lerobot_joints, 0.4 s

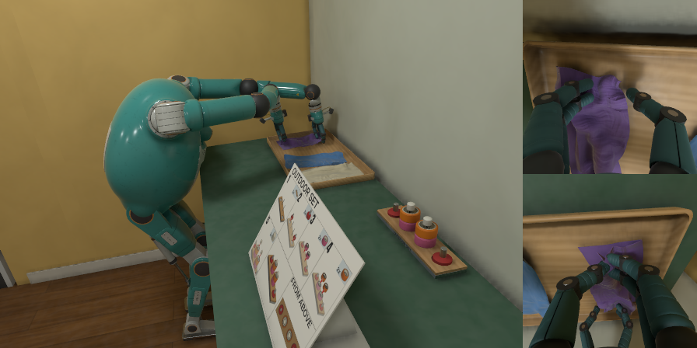R joints 111 6 -77 59 76 -81 -14, 520 175 49, 20 4 -98, -3 100 3, 0, tips 0 -8 146, 12 3 147, -12 4 147. L joints 99 33 -67 43 -107 80 -57, 703 165 28, 18 8 -98, 2 -100 -7, 46, tips 0 32 145, 12 -31 146, -12 -31 147. Torso joints 420. Base. Camera 196 -1453 667, 11 89 -43, 98 -16 -9
{"right_j1.pos": 110.9, "right_j2.pos": 6.4, "right_j3.pos": -76.9, "right_j4.pos": 59.5, "right_j5.pos": 76.5, "right_j6.pos": -80.9, "right_j7.pos": -13.9, "right_grip.pos": 0, "right_thumb_x.pos": 0.0, "right_thumb_y.pos": -7.7, "right_thumb_z.pos": 146.2, "right_index_x.pos": 11.5, "right_index_y.pos": 3.4, "right_index_z.pos": 146.7, "right_middle_x.pos": -11.5, "right_middle_y.pos": 4.0, "right_middle_z.pos": 146.9, "left_j1.pos": 99.1, "left_j2.pos": 32.8, "left_j3.pos": -67.5, "left_j4.pos": 43.3, "left_j5.pos": -107.2, "left_j6.pos": 79.9, "left_j7.pos": -57.1, "left_grip.pos": 36, "left_thumb_x.pos": 0.0, "left_thumb_y.pos": 32.3, "left_thumb_z.pos": 145.1, "left_index_x.pos": 11.5, "left_index_y.pos": -30.9, "left_index_z.pos": 146.3, "left_middle_x.pos": -11.5, "left_middle_y.pos": -30.8, "left_middle_z.pos": 146.6, "t1.pos": 420.2, "forward.pos": 0.0, "left.pos": 0.0, "turn_left.pos": 0.0}

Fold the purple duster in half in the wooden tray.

{"right_j1.pos": 111.0, "right_j2.pos": 6.4, "right_j3.pos": -76.8, "right_j4.pos": 59.3, "right_j5.pos": 76.5, "right_j6.pos": -81.0, "right_j7.pos": -14.0, "right_grip.pos": 0, "right_thumb_x.pos": 0.0, "right_thumb_y.pos": 6.0, "right_thumb_z.pos": 139.8, "right_index_x.pos": 11.5, "right_index_y.pos": -5.6, "right_index_z.pos": 142.4, "right_middle_x.pos": -11.5, "right_middle_y.pos": -5.5, "right_middle_z.pos": 142.5, "left_j1.pos": 98.8, "left_j2.pos": 32.4, "left_j3.pos": -67.6, "left_j4.pos": 42.7, "left_j5.pos": -107.3, "left_j6.pos": 79.3, "left_j7.pos": -57.4, "left_grip.pos": 36, "left_thumb_x.pos": 0.0, "left_thumb_y.pos": 32.5, "left_thumb_z.pos": 145.1, "left_index_x.pos": 11.5, "left_index_y.pos": -31.5, "left_index_z.pos": 146.3, "left_middle_x.pos": -11.5, "left_middle_y.pos": -30.9, "left_middle_z.pos": 146.5, "t1.pos": 420.2, "forward.pos": -0.1, "left.pos": 0.1, "turn_left.pos": 0.0}
